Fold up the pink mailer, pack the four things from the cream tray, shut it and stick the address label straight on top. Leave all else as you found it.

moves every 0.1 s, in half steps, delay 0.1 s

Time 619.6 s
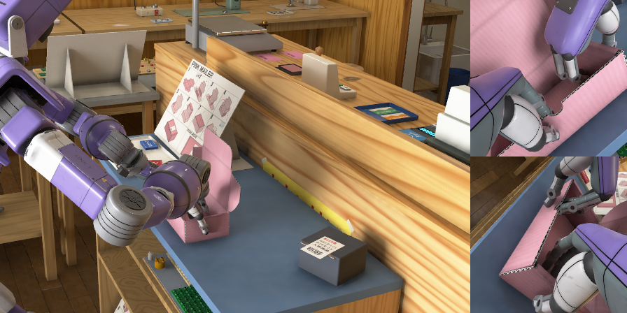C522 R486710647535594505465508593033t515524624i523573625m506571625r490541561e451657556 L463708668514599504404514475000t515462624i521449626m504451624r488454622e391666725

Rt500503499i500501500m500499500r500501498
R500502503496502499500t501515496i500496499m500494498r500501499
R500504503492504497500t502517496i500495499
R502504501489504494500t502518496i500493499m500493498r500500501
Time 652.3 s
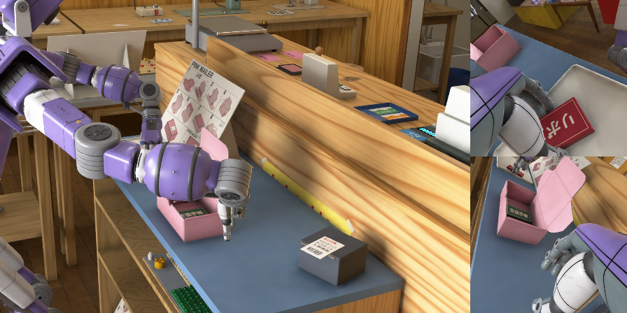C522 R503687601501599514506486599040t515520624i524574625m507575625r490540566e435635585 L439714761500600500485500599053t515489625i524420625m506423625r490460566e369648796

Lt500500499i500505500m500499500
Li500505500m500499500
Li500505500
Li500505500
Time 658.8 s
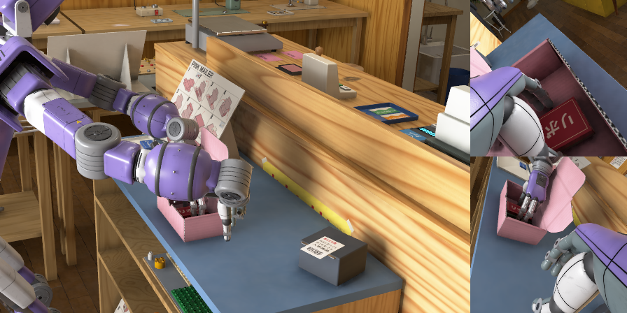C522 R503687601501599514506486599040t515520624i524574625m507575625r490540566e435635585 L477712675500600500459500591067t515494624i524414625m506410626r490460564e412651741

L500452500e509470517
L497410505t500499500m500501500e513452533
L485394522e505448556
L467410541e491458576
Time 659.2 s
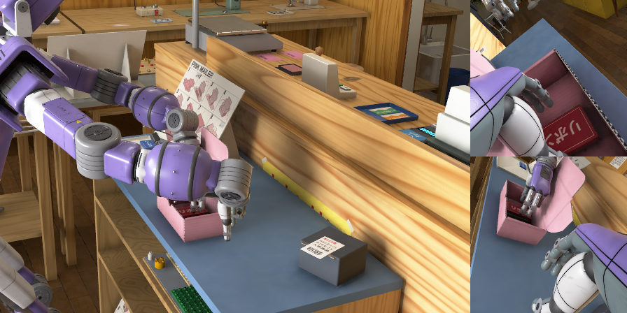C522 R503687601501599514506486599040t515520624i524574625m507575625r490540566e435635585 L477700675501600500459500591065t515493624i524414625m506413625r490460566e413643748

L448444567e473476595
L434480584e455494603
L427498596499502502500e441502607
L427504596e434504600
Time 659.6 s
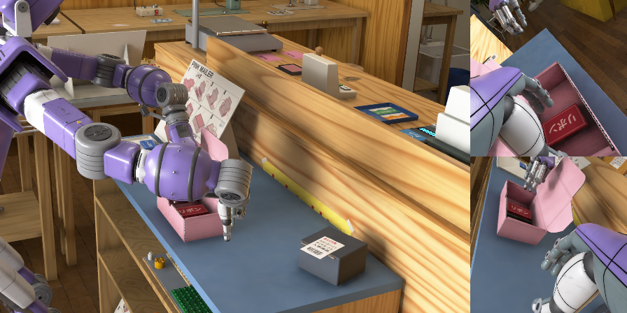C522 R503687601501599514506486599040t515520624i524574625m507575625r490540566e435635585 L466690689501600500459500591064t515493624i524414625m506414625r490460566e405640769

L431508597e431504589
L439508603e425502584
L453510607e425500570
L464514611501502503500
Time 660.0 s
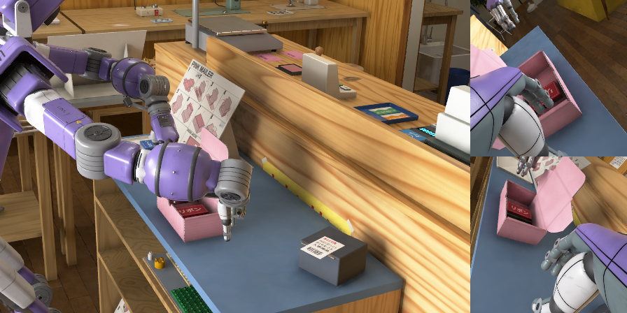C522 R503687601501599514506486599040t515520624i524574625m507575625r490540566e435635585 L453691710501600500459501591064t515493624i524414625m506414625r490460566e390640786

L472514618
L476516615
L478516616
L478514616e440494533
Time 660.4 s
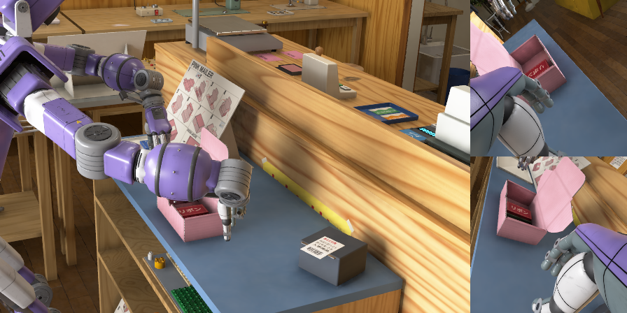C522 R503687601501599514506486599040t515520624i524574625m507575625r490540566e435635585 L447694733500600500460500592064t515493624i524414625m506414625r490460566e376641795

L478514619e443492527
L479514614e451494521
L478514616e456496516
L476516615500502500500e463496513
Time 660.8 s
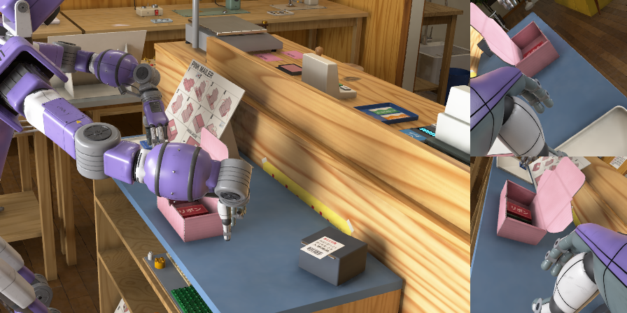C522 R503687601501599514506486599040t515520624i524574625m507575625r490540566e435635585 L443697757500600500460500592064t515493624i524414625m506414625r490460566e365639800

L478514616
L478514616
L479514614
L478514616
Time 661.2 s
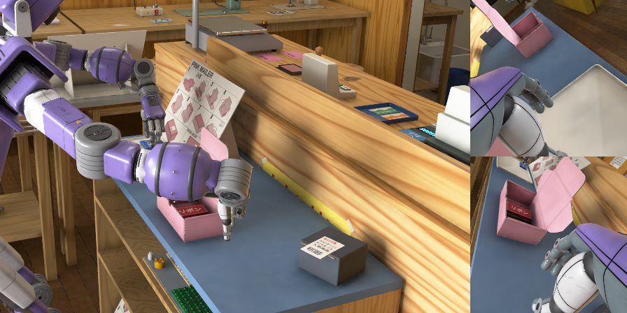C522 R503687601501599514506486599040t515520624i524574625m507575625r490540566e435635585 L438700781500600499461501592064t515493624i524414625m506414625r490460566e360640802

L477514613
L478512607e518496497
L486508568502502501500e518494497
hold
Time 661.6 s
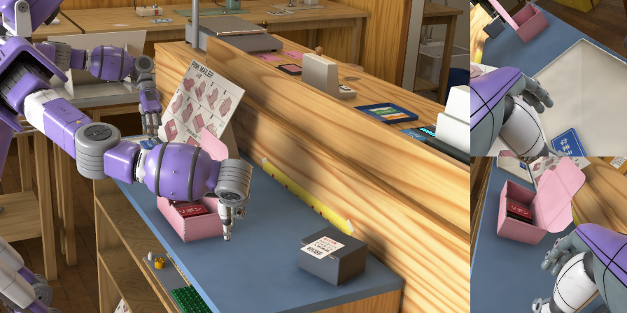C522 R503686601501599514506486599040t515520624i524574625m507575625r490540566e435635585 L434702804501600499461501592064t515493624i524414625m506414625r490460566e362639801

hold
hold
L502518501t500502500i500498500m500498500
L503534502t500507500i500492500m500492500
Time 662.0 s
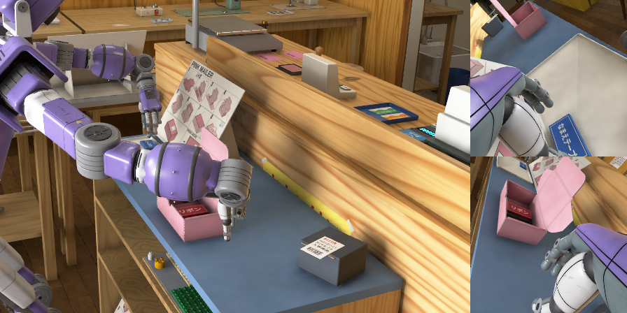C522 R503687601501599514506486599040t515520624i524574625m507575625r490540566e435635585 L434703805500600500462500592064t515493624i524414625m506414625r490460566e363640801

L503542499t500509500i500491500m500491500
L503540499
L500540500
L502534501
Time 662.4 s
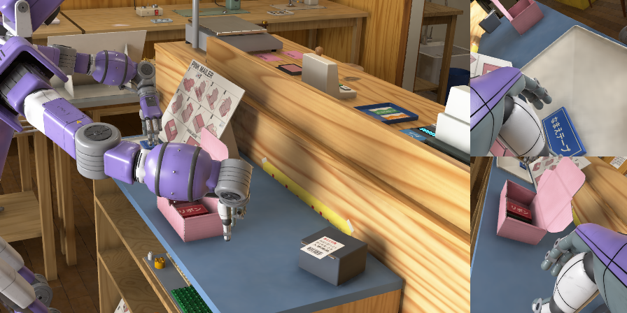C522 R503687601501599514506486599040t515520624i524574625m507575625r490540566e435635585 L434711805500600500462500592082t515501624i524405625m506405625r490460566e366644799

L500522500
hold
hold
hold
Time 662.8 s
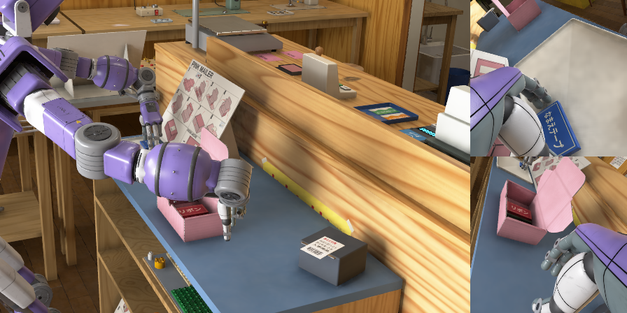C522 R503687601501599514506486599040t515520624i524574625m507575625r490540566e435635585 L434714805501600499461501592083t515502624i524405625m506405625r490460566e366645798

Lt500493500i500506500m500506500
hold
Lt500493500i500506500
Lt500493501i500506500m500506501
Lt500493501i500506500m500506501
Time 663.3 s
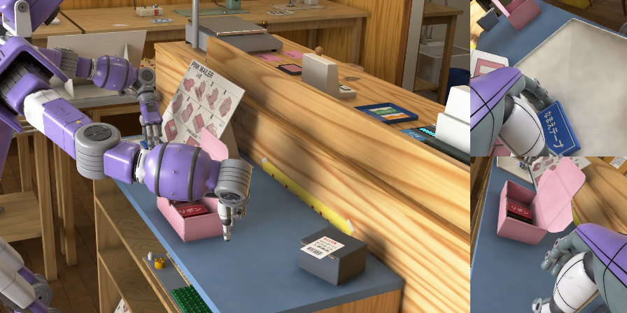C522 R503687601501599514506486599040t515520624i524574625m507575625r490540566e435635585 L434714805501600500461501592073t515497624i524410625m506409625r490460566e366645798

Lt500497500i500501500
Lt500499500m500505500
Lm500505500
Lt500491500i499505500m500504500
Lt501474498i499514500m500511499r500499498
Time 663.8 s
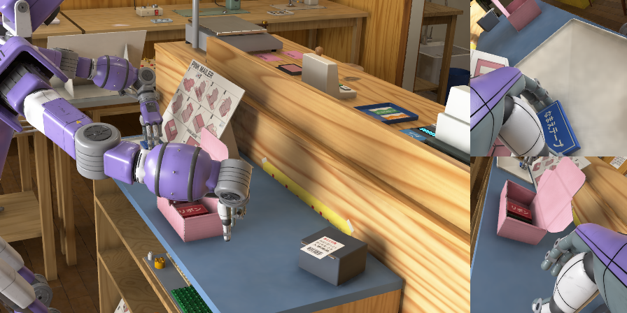C522 R503687601501599514506486599040t515520624i524574625m507575625r490540566e435635585 L434714805501600500462501592070t515496624i524412625m507412625r490460566e366645798

Lt502459493i499521498m499518497r500500497
Lt503456491i499522498m499521496r500500497
Lt503456490i498524497m499522496r500500497
Lt504456490i498524497r500500497
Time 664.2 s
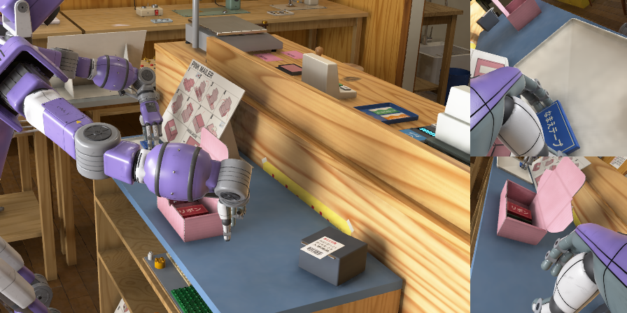C522 R503687601501599514506486599040t515520624i524574625m507575625r490540566e435635585 L434714805501600500461500592065t515493624i524414625m506413625r490460563e366645798

hold
Lr500499497
hold
L500500500
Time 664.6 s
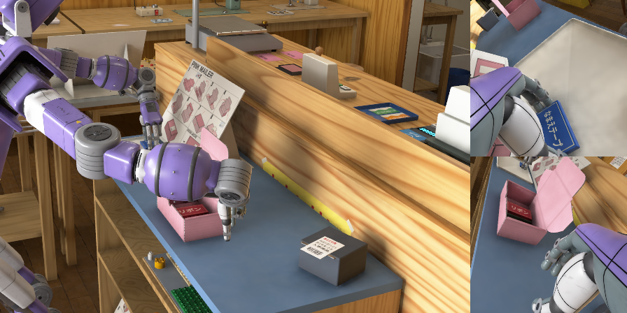C522 R503687601501599514506486599040t515520624i524574625m507575625r490540566e435635585 L434714805501600500462500592065t515493624i524414625m506413625r490459559e366645798

L500488500r500499498
L500460496
L503426486500498500500
L507420460r500499499e470462520
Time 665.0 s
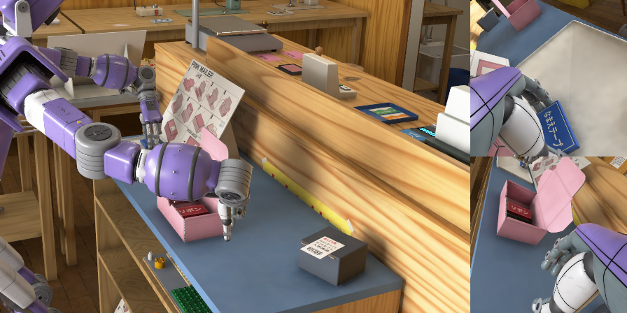C522 R503687601501599514506486599040t515520624i524574625m507575625r490540566e435635585 L434709805500600500461500592064t515493624i524414625m506413625r490458557e363642800

L515444426e476472514
L519472402e487488506
L520486392e496498502
L520488392
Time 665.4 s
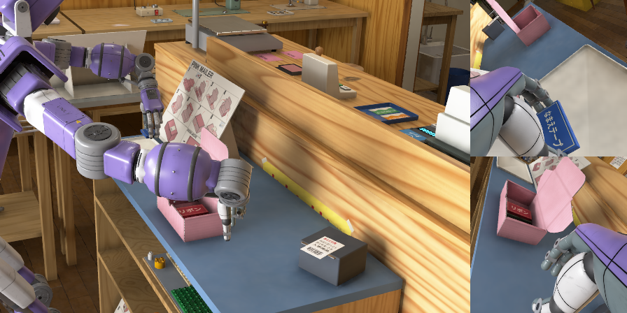C522 R503687601501599514506486599040t515520624i524574625m507575625r490540566e435635585 L437698789500600500461500592064t515493624i524414625m506413625r490457556e360638802

L520492392
L520492392
L521492390
L520490392500498500500e535500488
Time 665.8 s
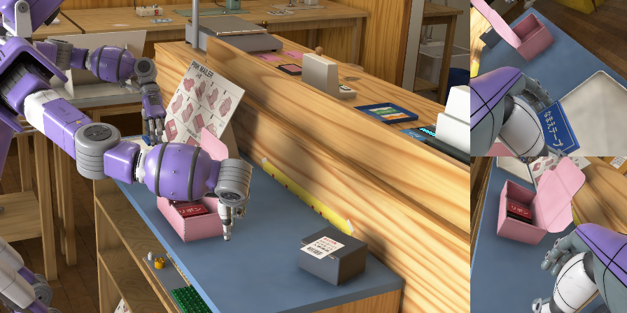C522 R503687601501599514506486599040t515520624i524574625m507575625r490540566e435635585 L441697766500600500461500592064t515493624i524414625m506413625r490457556e364639801

L521490390e541498484
L520490392e548500481
L521492390e552506477
L520492392e555504472
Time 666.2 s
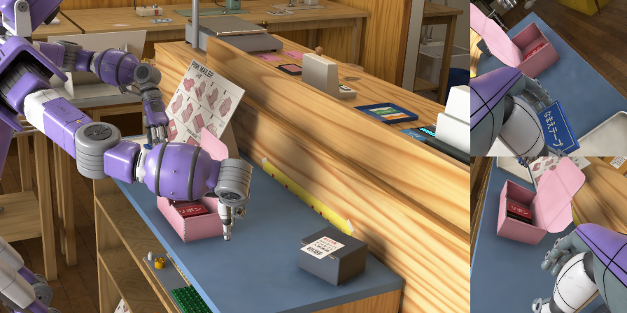C522 R503687601501599514506486599040t515520624i524574625m507575625r490540566e435635585 L445695744500600501460499592064t515493624i524414625m506413625r490457556e374639797

L521490390e561504466
L521490390e564502460
L523492391498498499500e564504456
L529494392e567502446
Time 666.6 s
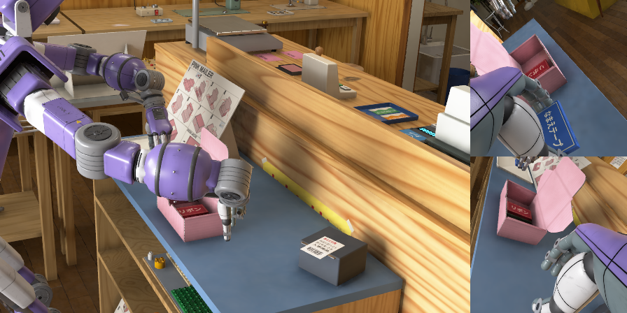C522 R503687601501599514506486599040t515520624i524574625m507575625r490540566e435635585 L450693721500600501460499592064t515493624i524414625m506413625r490457556e387640788

L538496397
L549498401
L559502405
L564504412
